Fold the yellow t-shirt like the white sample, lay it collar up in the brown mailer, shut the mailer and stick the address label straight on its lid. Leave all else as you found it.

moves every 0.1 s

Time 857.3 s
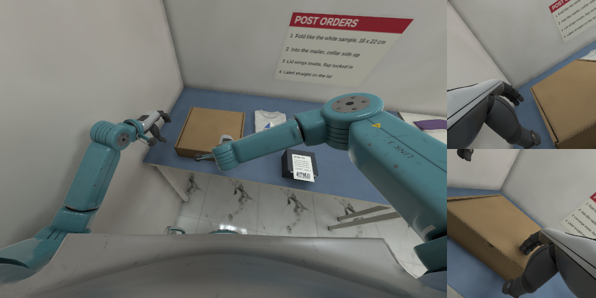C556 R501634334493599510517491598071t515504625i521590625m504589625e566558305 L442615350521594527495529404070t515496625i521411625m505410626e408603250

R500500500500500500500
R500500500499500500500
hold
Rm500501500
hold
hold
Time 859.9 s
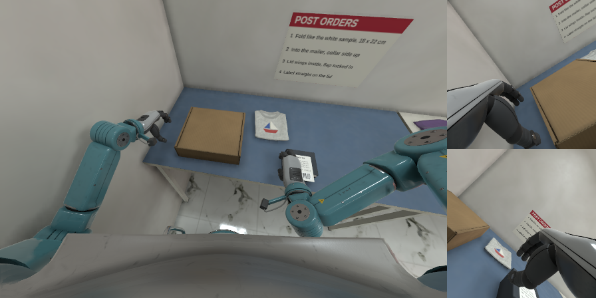C556 R555621313510580559515440578034t515522624i521571625m504571625e605563288 L442615350521594527495529404070t515496625i521411625m505410626e408603250

R527510485512500498500e522520469
R526511485512500497500e520519468
R525513484512500497500e517518467
R524515484512500498500e515517467
R524516484512500498500e512516468
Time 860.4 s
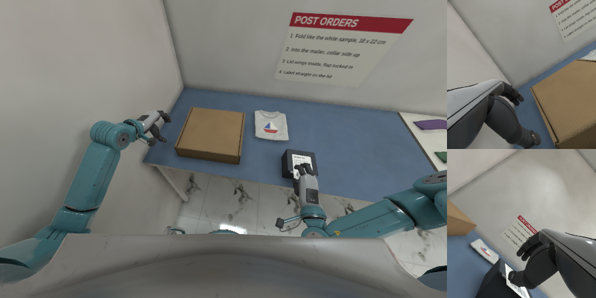C556 R568627305514565575512424564034t515522624i521571625m504571625e615573271 L442615350521594527495529404070t515496625i521411625m505410626e408603250

R523517483512500498500e509516469
R522518483512500498500e505517471
R521518484511500498500e502516474
R513512490507500499500e501510484
hold
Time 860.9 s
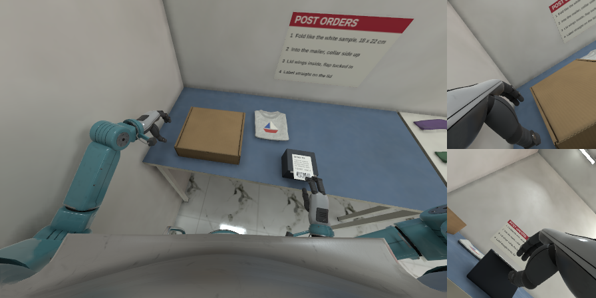C556 R578634299515550585510414550034t515522624i521571625m504571625e618581257 L442615350521594527495529404070t515496625i521411625m505410626e407603250

R500500500500500500500
hold
hold
hold
R501502506
R502503512e500500499
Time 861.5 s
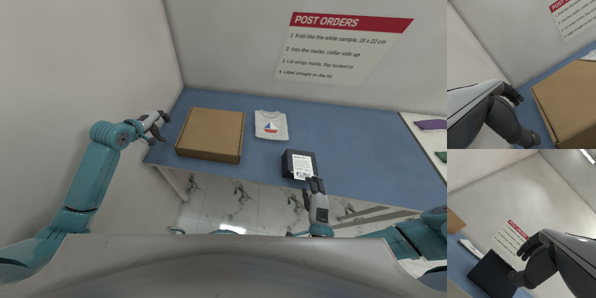C556 R578634299515551585509414550034t515522624i521571625m504571625e618581257 L442615350521594527495529404070t515496625i521411625m505410626e408603250

R503504515e500500498
R503504514500501500500e500501497
R503504514e500501498
R502504513e500501499
R501502508500500499500
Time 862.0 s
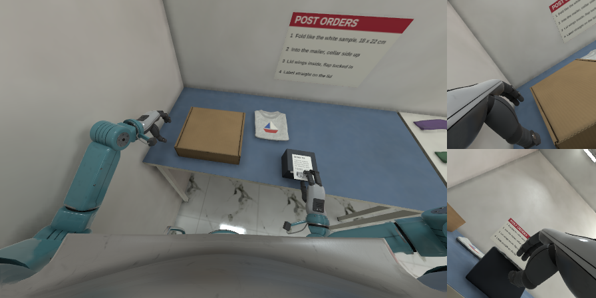C556 R579636307516550585510414549034t515522624i521571625m504571625e618581256 L442615350521594527495529404070t515496625i521411625m505410626e408603250

hold
hold
R500500500
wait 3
R499500499
hold
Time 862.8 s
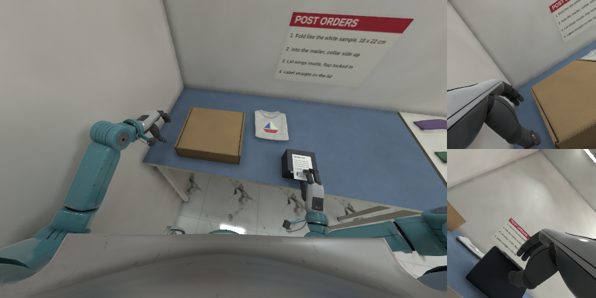C556 R579636307517550585509414549034t515522624i521571625m504571625e618581256 L442615350521594527495529404070t515496625i521411625m505410626e408603250

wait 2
Rt500504500i500495500m500495500
hold
Rt500504500i500495500m500495500
Rt500503500i500494500m500495500
Rt500503500i500495500m500495500
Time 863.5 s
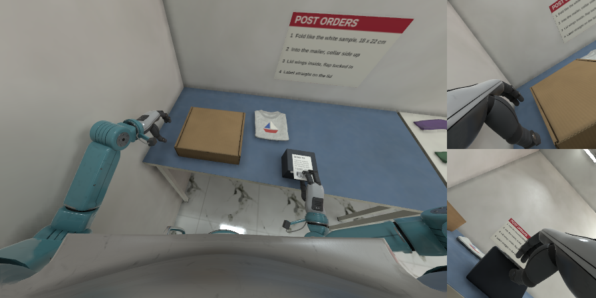C556 R579636307517550585509414549024t515527624i521565626m504566625e618581256 L442615350521594527495529404070t515496625i521411625m505410626e408603250

Rt500503500i500494500m500495500
Rt500503500i500494500m500495500
Rt500504500i500494500m500495500
Ri500494500m500495500
Rt500504501i500494500m500495500
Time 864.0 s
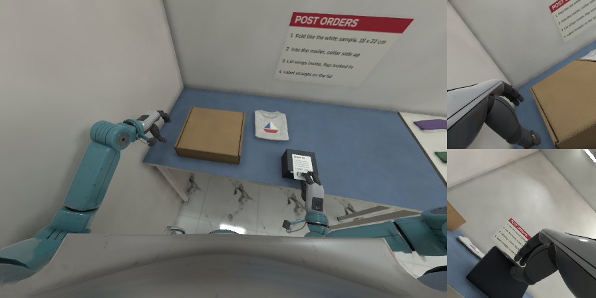C556 R579636307517550585509414549011t516531624i521556626m504558626e618581256 L442615350521594527495529404070t515496625i521411625m505410626e408603250

Rt499504501i500494500m500495500
Rt499505500i500498499m500494500
Rt500507500i500499499
Rt500507499m500499499
Rt500503499i500498499m500497499
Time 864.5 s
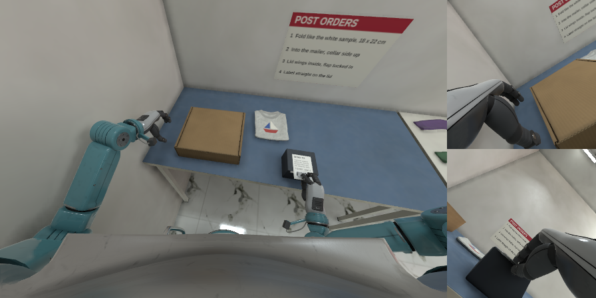C556 R579636307517550585509413549003t515535626i521553626m504554627e618581257 L442615350521594527495529404070t515496625i521411625m505410626e408603250

Rt501509497i500491497m500495498
Rm500495498
hold
Rt501509497
Rt501510497i499492497
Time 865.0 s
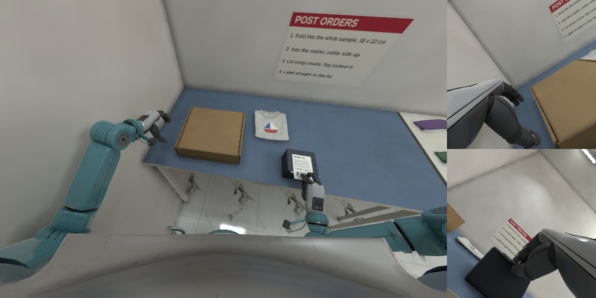C556 R579636307517550585509413549000t515536625i522551626m504552626e618581257 L442615350521594527495529404070t515496625i521411625m505410626e408603250

R500500500t501511497i499491497m501495498
R500498500e503498495
R500496500t501512496i498490496e505497493
R500495500e505497494
R500495501t501513495i498489495m500496497e504497495
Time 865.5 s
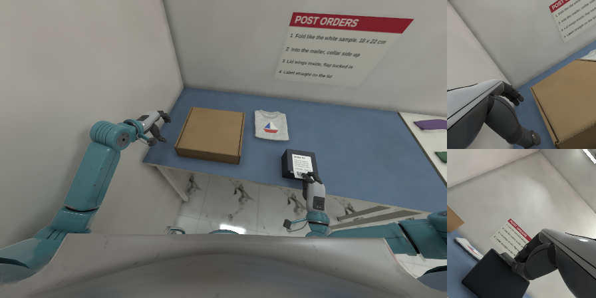C556 R579634308517550585509413549000t515539624i521550626m505551626e619580254 L442615350521594527495529404070t515496625i521411625m505410626e408603250

R500494500e504497495
R500494500t502514495i500488495m500495497e504497495
R500494500500499501500e504497495
R500494500e504496495
R500494500
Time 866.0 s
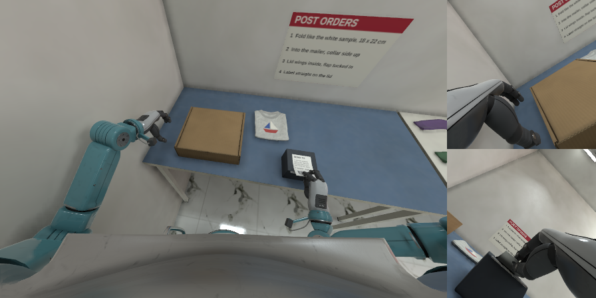C556 R579631308516550585510414550000t516539624i523549625m504550625e621579252 L442615350521594527495529404070t515496625i521411625m505410626e407603250

R499494501
R500494502
R501494502
R501494502
R500494502
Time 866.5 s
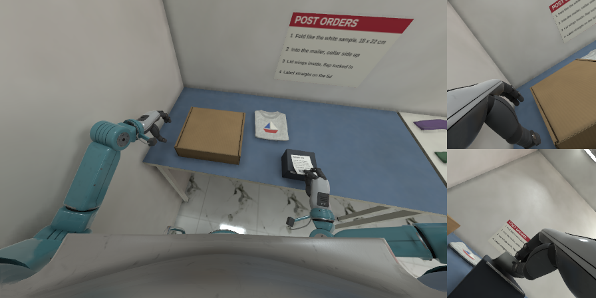C556 R580628309516551585510414550000t516539624i523549625m504551625e623577252 L442615350521594527495529404070t515496625i521411625m505410626e408603250

R500495502
R501495502
R501495502
R500494502
R500494503
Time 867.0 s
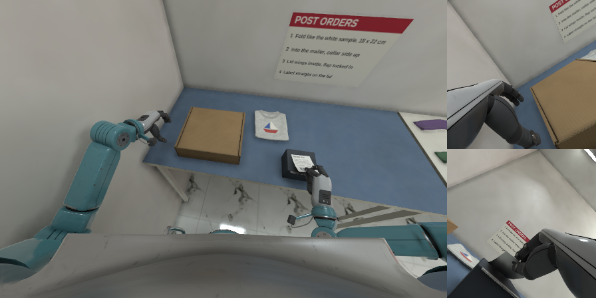C556 R580625310516550585510414550000t516539624i523549625m504551625e624575251 L442615350521594527495529404070t515496625i521411625m505410626e408603250

R500495503i496488495m500496498
R500497501
hold
hold
R500491501t504515495i502490496
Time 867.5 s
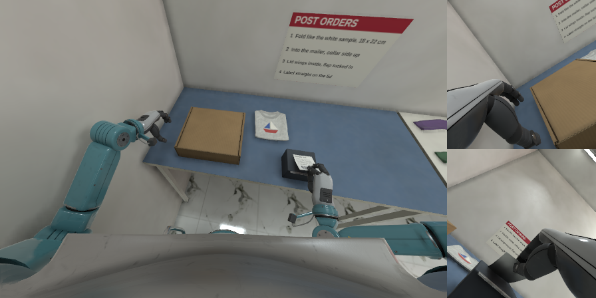C556 R580624311516550585510414550000t513539624i517549625m504550625e624574251 L442615350521594527495529404070t515496625i521411625m505410626e408603250

R498481503
R496478504
R495480504
R494483505501501499500
R491486506
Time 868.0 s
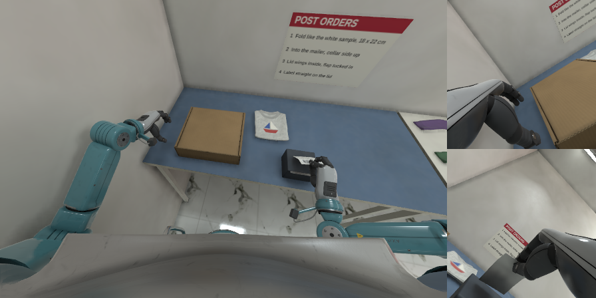C556 R578614312517550585509414549000t514538624i519548625m504550625e627570251 L442615350521594527495529404070t515496625i521411625m505410626e408603250

R487489508
R484491511
R477492514500499500500e490509517
R471493516e485513521
R465493519e479517524
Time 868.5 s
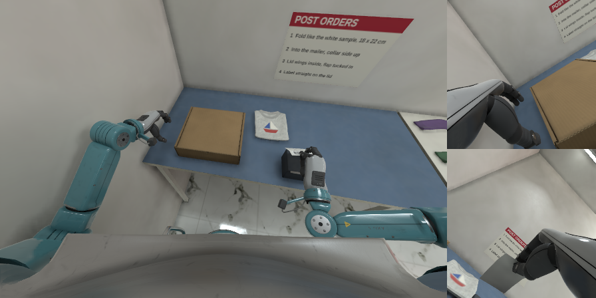C556 R567609318516550585509413549000t514538624i519548625m504550625e622574258 L442615350521594527495529404070t515496625i521411625m505410626e408603250

R462494521e474519525
R458495522e471522521
R457495523e468524517
R457496522e466521519
R457497522
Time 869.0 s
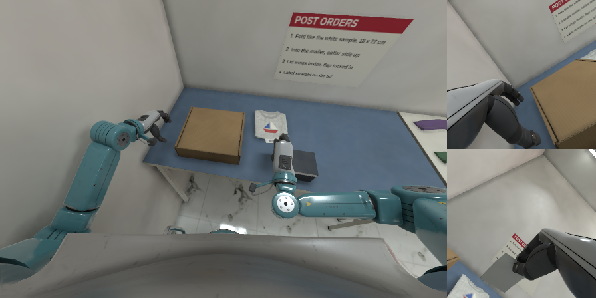C556 R546607330517550585509413549000t514538624i519548625m504550625e606586269 L442615350521594527495529404070t515496625i521411625m505410626e408603250

R459497521500499500500
R462498520
R465499518e468507517
R467500517e469504516
R468501516e470504513
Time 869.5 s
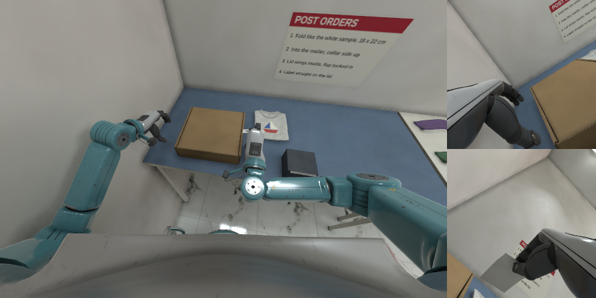C556 R526606340516550585509413549000t514538624i519548625m504550625e588591278 L442615350521594527495529404070t515496625i521411625m505410626e408603250

R468501515e470503510
R469501515e470502510
R469500516
R470502515500499500500
R470502515
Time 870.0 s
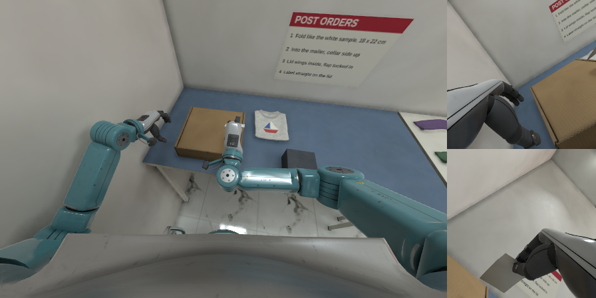C556 R510607349516550585508413549000t514538624i519548625m504550625e571592283 L442615350521594527495529404070t515496625i521411625m505410626e408603250

R471502514
R470502514
R471504514e469495505
R472504514
R472505513
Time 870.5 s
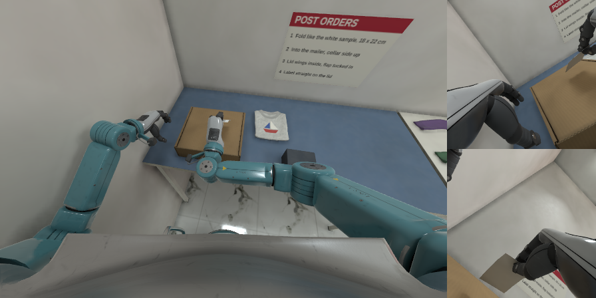C556 R494608356516549586508413549000t514538624i519548625m504550625e554591285 L442615350521594527495529404070t515496625i521411625m505410626e408603250

R474505512499499501500
R484503507t504516494m500497499
hold
R500500500
hold
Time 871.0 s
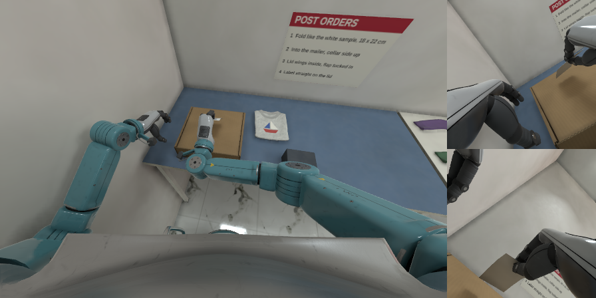C556 R487610360515550585509414549000t514538624i519548625m504551625e546590285 L442615350521594527495529404070t515496625i521411625m505410626e407603250

hold
R500502502 L507500504500502504500t500495500i500506500m500506500
R501504504501501501500 L514500509500504508500t500490500i500512500m500511500
R501504504501501502500 L517500511500505509500t500489500i500513500m500512500
R501504504500501502500 L516500511500505509500t500489500i500512500m500512500
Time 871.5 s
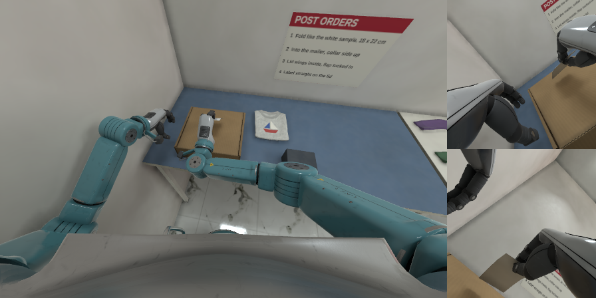C556 R487611361515550586510413549000t514539624i519548625m504551625e545590284 L447615353514595527488528405053t515488625i521421625m505420626e410603255

R500504503 L515500510500505509500t500490500i500512500m499513500
R501504503500501502500 L515500510500505509500t500490500i500505500m499506500
R501504504 L515500510500505510500t500491500i500505500m500506500
R501504504500501502500 L514500511500505509500t500498499m500502499
R500503503 L513500511500505509500t500491497i500509498m500506498
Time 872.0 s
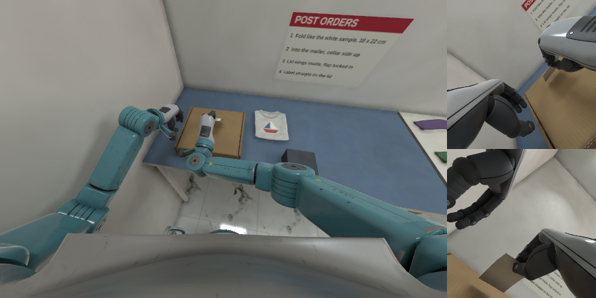C556 R488613363515550585514414548000t514539624i519548625m504551625e543589284 L454615358500597526475525406029t516475625i521432625m504432626e414601265

R500503503500501502500 L512500510500505509500t500499500i500501500m500501500
R500503503 L511500510500505509500t500491499i500504499m500503500
R501503503500501502500 L510501511500505509500t500503501i500496501m500498501
R501502503 L509501511501508507500t500502501m500499500
R500502502501501502500 L508501511501512505500i500497501
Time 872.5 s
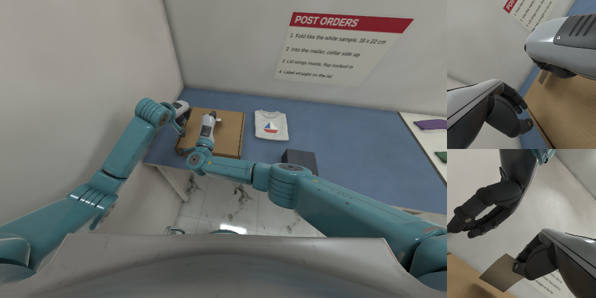C556 R488614364514551585517414548000t514539624i519548625m504551625e541589283 L459616364487596527462520410024t515472624i521434625m504433625e418598273

R500502502 L506500511501514503500
R500502502500501502500 L506501511500515503500
L506501512501515503500
R500501501500501501500 L507500512501514503500
R500501501500501502500 L506500511501514503500
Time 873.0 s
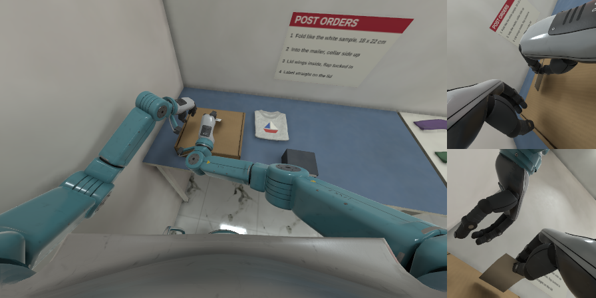C556 R488615365515550585520414547000t514539624i519548625m504551625e539589283 L463616370489594531438518423026t515474625i521433625m504433625e416592279

R500500500500501502500 L506501510501514503500
R500500500t504517494i501492497 L505502510501514503500
L505501510501514503500
L504501508500514504500
L503501507500514503500
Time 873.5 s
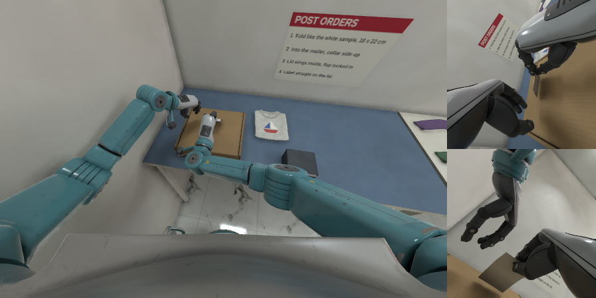C556 R488615365514551585522415547000t515539624i521548625m504551626e538589282 L465617375491593535420514442026t515474625i521433625m504433625e415586285

L503502506501514502500
L503502506502514502500
L502502506503514502500
L502502505503514501500
L502503505502513501500
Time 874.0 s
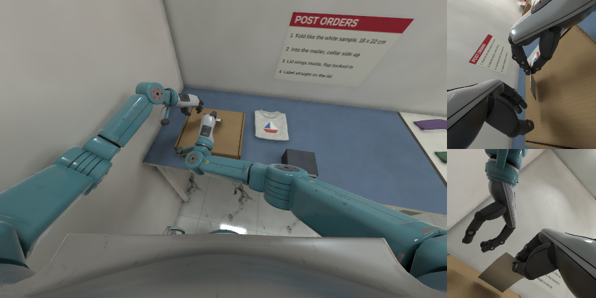C556 R488615365514551585522415547000t515539624i521549625m504551626e538589282 L467618379497592540407513465026t515474625i521433625m504433625e416582289

L502503505502513501500
L501503505502514502500
L501504504503514502500
L501504504503513501500
L501504504502513501500
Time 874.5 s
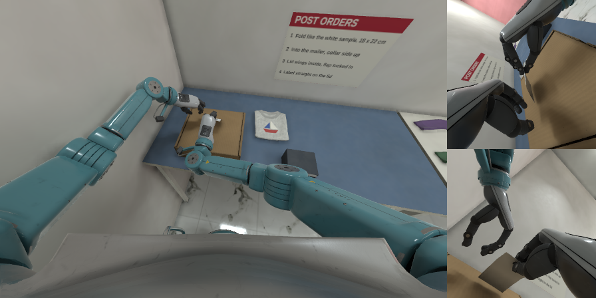C556 R488615365514551585522415547000t515539624i521549625m504551626e538589282 L468619381505590543401511489026t515474625i521433625m504433625e420579293

L501504504502514502500
L500505503502514502500
L500504502502513502500
L500504501502512501500
L500503501502508501500
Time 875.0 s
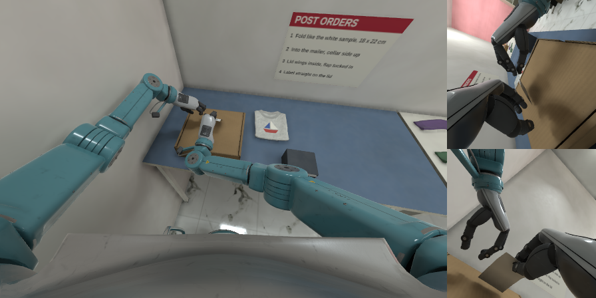C556 R488615365514551585522415547000t515539624i521549625m504551626e538589282 L469622383514589544401509513026t515474625i521433625m504433625e427572299

hold
hold
hold
R500502500500500499500 L500500500
R500504500499500498500
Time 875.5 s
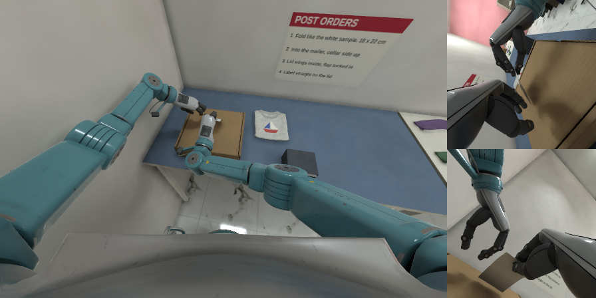C556 R488616365515551585521414547000t515539624i521549625m504551626e538589282 L469622383514588545402508516026t515474625i521433625m504433625e428572300

R500505499498500498500 L501500500
R500505499498500498500 L502500500499500500500
R500506499 L503500501
R499506498499499500500 L504500501
R499507496498499500500 L504501500
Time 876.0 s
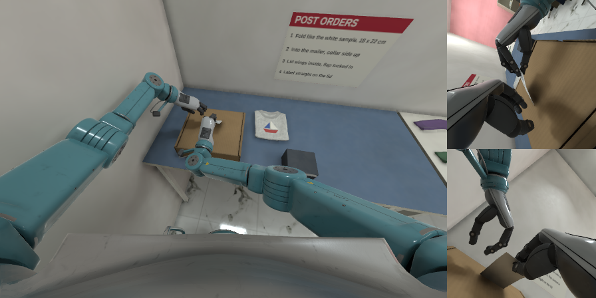C556 R488619364515553584519415550000t515539624i521549625m504551626e537589282 L470622383514589544402508516026t515474625i521433625m504433625e429571300

R500507495498500500500 L505501500
R500507495498501500500 L505501500
R499507495498500500500m500495498 L505500500
R499508496498500500500 L505501500
R499508496498500501500 L506501500
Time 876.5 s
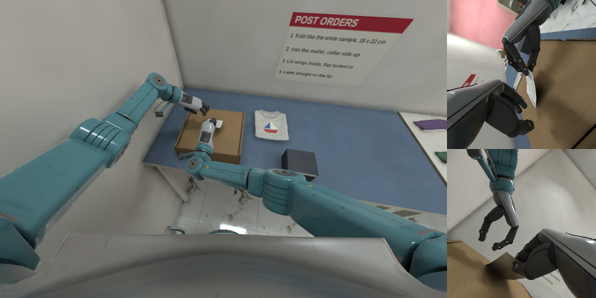C556 R487623362516556582519417553000t515539624i521549625m503551626e537591280 L473622383514589544402508516026t515474625i521433625m504433625e431571300

R499507496498500501500 L507501500
R500508497 L509502499
R500509497498500500500 L512503498
R499509497 L514503498
R499508497498500500500 L515503498
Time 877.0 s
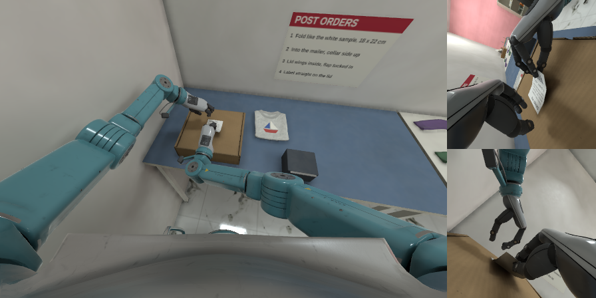C556 R487627360515558580520419555000t515539624i521549625m503551626e536592278 L478624382514589544402508516026t515474625i521433625m504433625e433572300

R500507498498500500500 L515504498
R500505499498500501500 L514505498
R500503499 L512505499
R500502499499500500500 L511505499
L510504499
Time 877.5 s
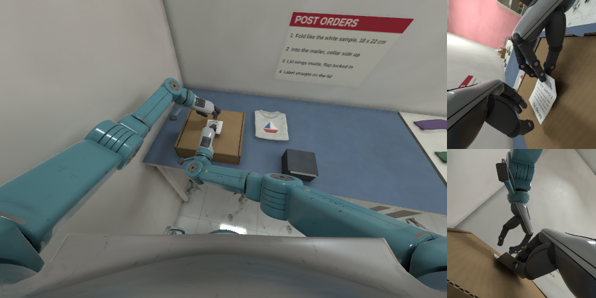C556 R487629359515560578520421557000t515539624i521549625m503551626e536592278 L485626382514589544402508516026t515474625i521433625m504433625e438572300

R500500500 L508505498
L508505498
L508506499
L508506499
L506506499
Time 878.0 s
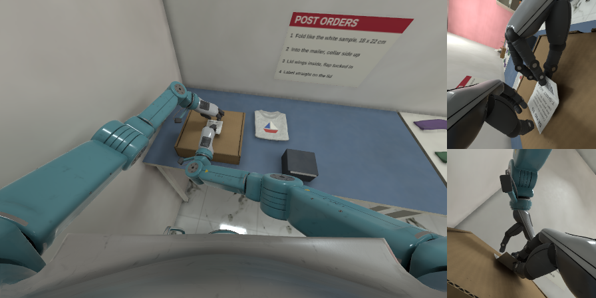C556 R487629359515560578520421557000t515539624i521549625m503551626e535592278 L489629381514589544402508516026t515474625i521433625m504433625e441573300

L505506499
L503504499
L501501500
hold
hold
hold
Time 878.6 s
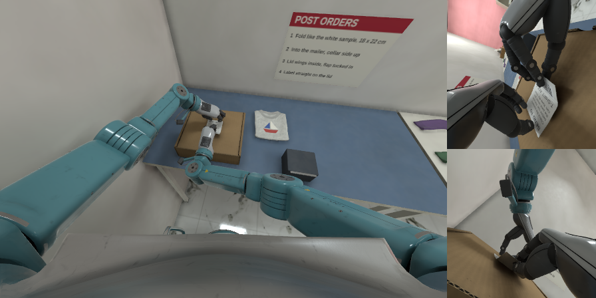C556 R487629359515560578520421557000t515539624i521549625m503551626e536592278 L490630381514589544402508516026t515474625i521433625m504433625e442573300

Rt503516494m501495497 L500502499
L499505498
L498507497
L498506498
L499506498
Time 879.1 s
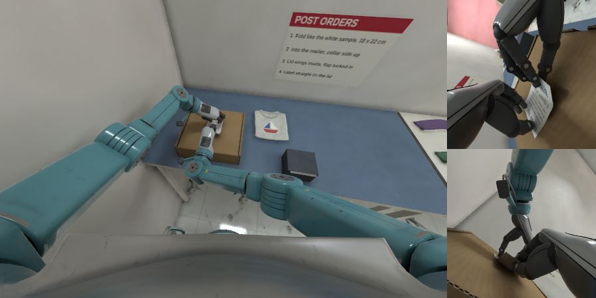C556 R487629360515560578520421557000t515539624i521549625m504551625e536592278 L490632380514589544402508516025t514473624i521433625m504433625e442574300

hold
hold
hold
Lt502501500
L499504499
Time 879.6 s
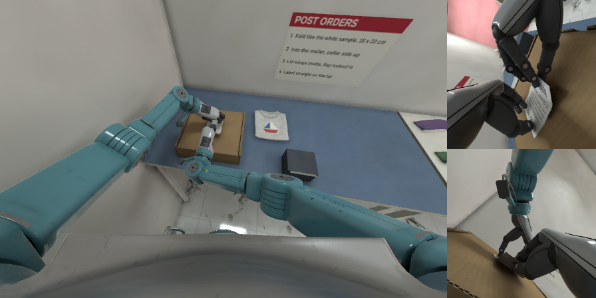C556 R487629360515560578520421557000t515539624i521549625m504551625e536592278 L490632380514588544402508516025t514473624i521433625m504433625e442574300

Lt503501500
hold
hold
hold
Rt501508497i499496498m500497498 Lt504501501
Rt501500500i500501500m500499500
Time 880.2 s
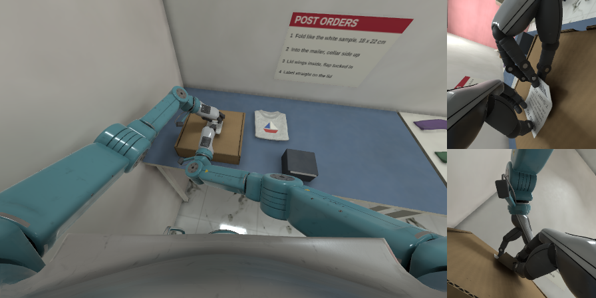C556 R487629360515560578520421557000t515539624i521548625m504551625e535592278 L490632380515588544402508516025t514473624i521433625m504433625e442574300

R500499500t500499500m500501500
R500498500t500499500i500502501m500502500
R499498498t500499500i500504501m500503500 Lt505502500
R499497495t500498499i500506501m500504500
R499496491t500492500i500515501m500510500
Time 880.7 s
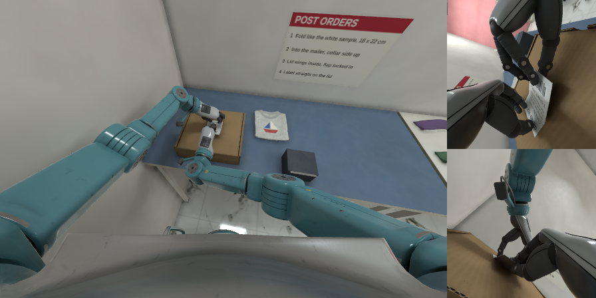C556 R487628358515560578520421557003t515535624i521550625m504555625e537592278 L490632380514588544402508516025t516473624i521433625m504433625e442574299

R498495488t500485499i500521500m500514500e509502501 Lt504502501
R498496485t500480499i500519500m500514500e508503500 L499504499
R498497485499500500500t499482498i500512499m500510500e507504498 Lt503503501
R498499483498499499500t500486499e508505496 Lt502503501
R498500481498498498500t500492499e509506496 Lt502504501
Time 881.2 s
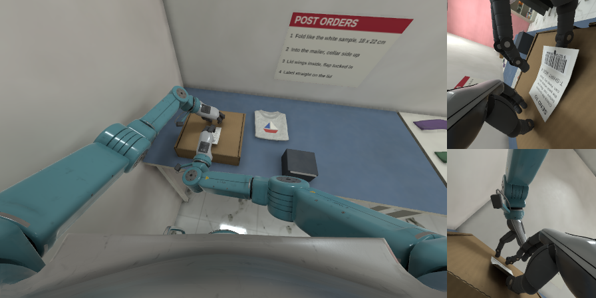C556 R486627350515562577519421559045t515512623i521571625m504571625e541595277 L490632380514589544402508516025t516473624i521433625m504433625e442574300

R499500477498498498500t500497500
R498501474498498498500t499500500
R499500475498499498500t499503501 Lt501504501
R500500477498499498500t500505501
R500501482498498498500t500506501
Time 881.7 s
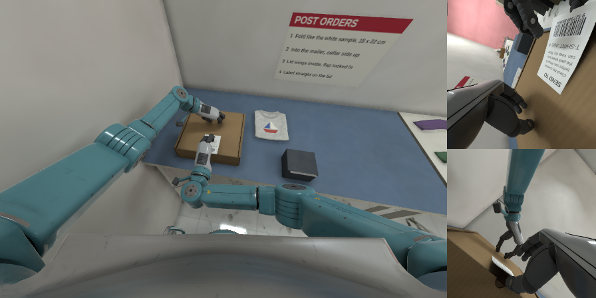C556 R486626337514564576514423562043t515513624i521572625m504571625e545599274 L490632380514589544402508516025t516473624i521433625m504433625e442574300

R501501488498498498500t500506501 Lt500504501
R502504494t500505501e504505493 Lt500505501
R503508497t500504500e502506491 L499504500
R503512499t500503500
R503515500
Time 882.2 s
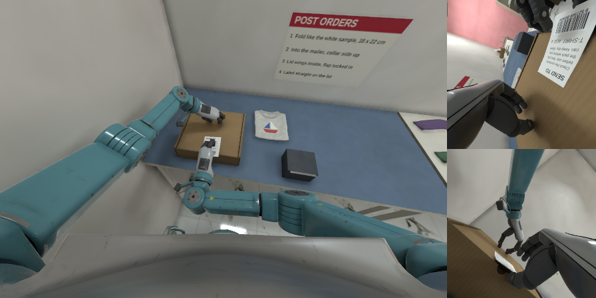C556 R487630334514565575512424563037t515520624i521572625m504571625e547601271 L490632380514589544402508516025t516473625i521433625m504433625e442574300

R502515501 Lt500505501
R501512501
R501508502
R501506503
R501504504t499498500 L499504500
